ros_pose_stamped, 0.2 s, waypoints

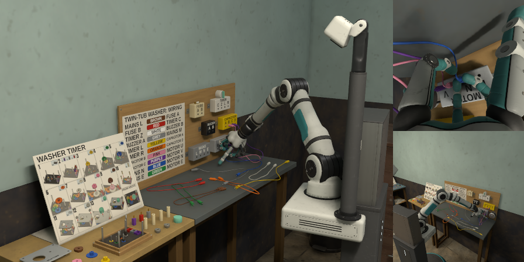R 656 -466 54, 68 -22 -70, 72 -1 70, 14, tips 0 -18 133, 111 -36 131, 11 8 130, -10 9 130, -110 -35 132. Base. Camera -269 1810 721, 42 -88 -22, -90 -43 0
pose: {position: {x: 0.6555, y: -0.4664, z: 0.0541}, orientation: {x: 0.684, y: 0.619, z: 0.194, w: 0.334}}
gripper: {position: 0.0140}
thumb: {thumb_x: 0.0000, thumb_y: -0.0177, thumb_z: 0.1333}
index: {index_x: 0.1111, index_y: -0.0360, index_z: 0.1309}
middle: {middle_x: 0.0113, middle_y: 0.0085, middle_z: 0.1295}
ring: {ring_x: -0.0100, ring_y: 0.0085, ring_z: 0.1295}
little: {little_x: -0.1102, little_y: -0.0355, little_z: 0.1317}
base: {forward: 0.0000, left: 0.0000, turn_left: 0.000}

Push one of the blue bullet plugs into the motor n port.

pose: {position: {x: 0.6638, y: -0.4682, z: 0.0574}, orientation: {x: 0.680, y: 0.617, z: 0.199, w: 0.342}}
gripper: {position: 0.0214}
thumb: {thumb_x: 0.0000, thumb_y: -0.0178, thumb_z: 0.1339}
index: {index_x: 0.1142, index_y: -0.0370, index_z: 0.1276}
middle: {middle_x: -0.0142, middle_y: 0.0191, middle_z: 0.1240}
ring: {ring_x: 0.0140, ring_y: 0.0186, ring_z: 0.1220}
little: {little_x: -0.1134, little_y: -0.0366, little_z: 0.1283}
